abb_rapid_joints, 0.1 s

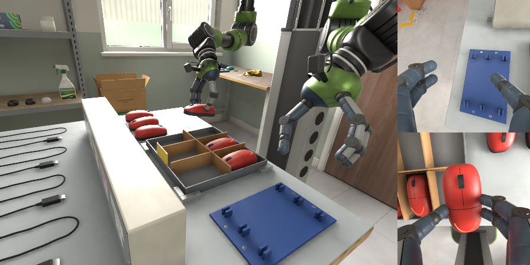R joints -24 -10 103 40 -67 102, 411 -4 116, 20 9 -98, 2 -100 -9, 43, tips 0 -30 144, 12 30 146, -12 31 146. L joints 39 -9 107 38 -88 40, 471 425 173, 58 30 -76, 10 -95 -30, 79, tips 0 49 146, 12 -48 146, -12 -48 147. Torso joints 764. Camera 791 585 333, -49 -77 -41, -85 52 4
T_ROB_R: MoveAbsJ [-23.9,-10.4,103.2,39.6,-67.5,101.9], vmax, fine, tool0;
T_ROB_R: g_MoveTo 43.4;
T_ROB_R: Set_thumb [0.0,-30.3,144.1];
T_ROB_R: Set_index [11.5,29.6,146.3];
T_ROB_R: Set_middle [-11.5,30.7,145.9];
T_ROB_L: MoveAbsJ [38.9,-8.6,107.3,37.9,-87.9,40.4], vmax, fine, tool0;
T_ROB_L: g_MoveTo 79.4;
T_ROB_L: Set_thumb [0.0,48.8,145.5];
T_ROB_L: Set_index [11.5,-47.8,146.5];
T_ROB_L: Set_middle [-11.5,-47.6,146.5];
Set_torso [763.8];

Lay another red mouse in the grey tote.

T_ROB_R: MoveAbsJ [-29.6,-0.8,93.2,34.8,-72.7,114.4], vmax, fine, tool0;
T_ROB_R: g_MoveTo 29.0;
T_ROB_R: Set_thumb [0.0,-0.9,133.2];
T_ROB_R: Set_index [11.5,6.2,138.9];
T_ROB_R: Set_middle [-11.5,6.9,139.0];
T_ROB_L: MoveAbsJ [38.9,-8.7,107.4,37.9,-87.9,40.3], vmax, fine, tool0;
T_ROB_L: g_MoveTo 80.0;
T_ROB_L: Set_thumb [0.0,49.1,145.5];
T_ROB_L: Set_index [11.5,-48.4,146.5];
T_ROB_L: Set_middle [-11.5,-48.0,146.5];
